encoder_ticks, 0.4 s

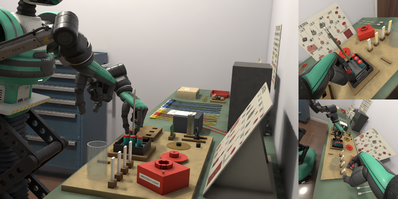R joints 42 72 -15 93 110 -93 -43, 448 -366 234, -15 8 -98, 48 88 0, 13, tips 15 27 124, 15 67 126, 7 43 74, -10 40 66, -22 39 59. L joints 40 26 -50 119 24 -79 49, 457 -20 86, -3 -21 -98, -96 28 -3, 5, tips 15 -34 124, 16 -61 125, 7 -45 63, -10 -43 56, -22 -42 51. Torso joints 223. Base. Camera 800 -1215 438, -23 95 -19, 97 24 4
2531,2869,1881,3111,3297,993,1563,13,15,27,124,15,67,126,7,43,74,-10,40,66,-22,39,59,2502,2347,1476,3400,2322,1148,2600,5,15,-34,124,16,-61,125,7,-45,63,-10,-43,56,-22,-42,51,223,0,0,2048

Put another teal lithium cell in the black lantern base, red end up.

2531,2869,1881,3111,3297,993,1563,13,15,28,124,15,66,126,7,43,74,-10,40,66,-21,39,59,2502,2347,1476,3399,2323,1147,2600,3,15,-34,124,16,-62,125,7,-45,63,-11,-43,55,-22,-42,51,223,0,0,2048
